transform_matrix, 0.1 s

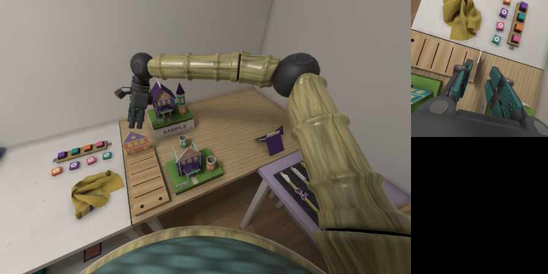R 620 346 202, -22 35 -91, 87 50 -1, 36. Base. Head 5 45. Camera 132 6 620, 71 6 -70, 8 -100 0
matrix: -0.453 0.865 -0.215 0.620 0.792 0.501 0.349 0.346 0.410 -0.013 -0.912 0.202; gripper: 0.036
base: 0.000 0.000 0.000
head: 0.081 0.781

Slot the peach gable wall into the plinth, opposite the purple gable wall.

matrix: -0.453 0.866 -0.210 0.618 0.791 0.499 0.352 0.349 0.410 -0.007 -0.912 0.194
